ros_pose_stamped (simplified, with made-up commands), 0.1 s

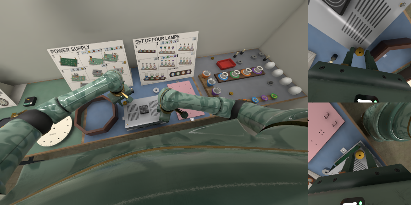R 280 -111 71, 0 0 -100, -89 46 0, 32. L 416 105 72, -1 1 -100, -44 90 1, 32. Base. Camera 101 -13 629, 44 -9 -89, -21 -98 0
right_pose: {position: {x: 0.2798, y: -0.1115, z: 0.0713}, orientation: {x: -0.522, y: 0.853, z: 0.001, w: 0.001}}
right_gripper: {position: 0.0324}
left_pose: {position: {x: 0.4160, y: 0.1052, z: 0.0718}, orientation: {x: 0.226, y: -0.974, z: -0.006, w: 0.002}}
left_gripper: {position: 0.0324}
base: {forward: 0.0000, left: 0.0000, turn_left: 0.000}

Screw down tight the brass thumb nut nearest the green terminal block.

right_pose: {position: {x: 0.2800, y: -0.1117, z: 0.0720}, orientation: {x: -0.672, y: 0.741, z: 0.001, w: 0.001}}
right_gripper: {position: 0.0144}
left_pose: {position: {x: 0.4153, y: 0.1054, z: 0.0724}, orientation: {x: 0.404, y: -0.915, z: -0.003, w: -0.001}}
left_gripper: {position: 0.0144}
